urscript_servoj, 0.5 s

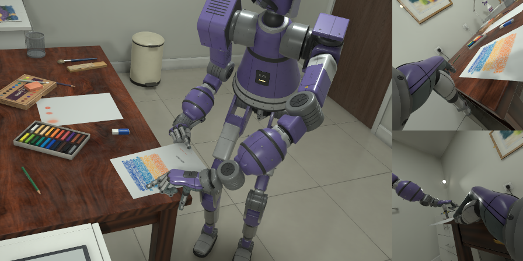R joints -11 1 11 97 -26 55 74, 310 -164 13, 73 65 -23, 57 -40 72, 0, tips 8 41 124, 17 47 124, 6 45 65, -10 43 57. L joints 104 5 -122 46 18 30 61, 608 -118 26, 18 -41 -89, -15 89 -44, 72, tips 15 12 123, 16 -106 124, 6 -44 74, -10 -40 66. Torso joints 395. Camera 1600 241 941, -81 -24 -53, -36 92 13
servoj([-0.1967, 0.0183, 0.1904, 1.6923, -0.4618, 0.9544, 1.2852]) # right
rq_move(255) # right
set_thumb([0.008, 0.041, 0.124]) # right
set_index([0.017, 0.047, 0.124]) # right
set_middle([0.006, 0.045, 0.065]) # right
set_ring([-0.010, 0.043, 0.057]) # right
servoj([1.8157, 0.0864, -2.1332, 0.7952, 0.3190, 0.5285, 1.0675]) # left
rq_move(64) # left
set_thumb([0.015, 0.012, 0.123]) # left
set_index([0.016, -0.106, 0.124]) # left
set_middle([0.006, -0.044, 0.074]) # left
set_ring([-0.010, -0.040, 0.066]) # left
set_torso([0.395])

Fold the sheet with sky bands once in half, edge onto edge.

servoj([-0.1584, 0.0284, 0.1760, 1.6062, -0.4146, 1.0522, 1.1625]) # right
rq_move(254) # right
set_thumb([0.015, 0.051, 0.122]) # right
set_index([0.018, 0.041, 0.122]) # right
set_middle([0.007, 0.045, 0.065]) # right
set_ring([-0.010, 0.042, 0.059]) # right
servoj([1.8130, 0.0849, -2.1333, 0.7912, 0.3190, 0.5306, 1.0673]) # left
set_index([0.015, -0.106, 0.124]) # left
set_middle([0.006, -0.043, 0.075]) # left
